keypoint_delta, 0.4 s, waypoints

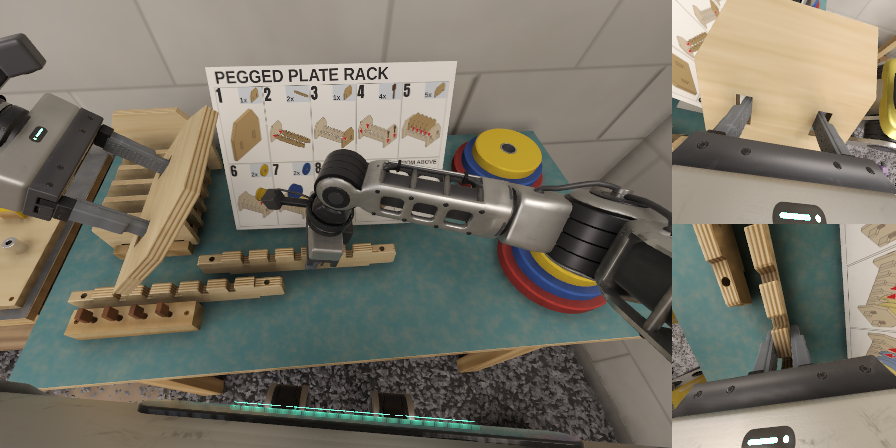R -45 483 251, -26 97 -2, -7 1 100, 18. L -208 267 218, 71 71 6, 9 -1 -100, 81. Base. Head 4 56. Camera 524, 0 83 56, 100 0 0

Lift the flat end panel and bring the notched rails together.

R499507501500500487498500515 L500499500500501510501500490 B500500500 E500499
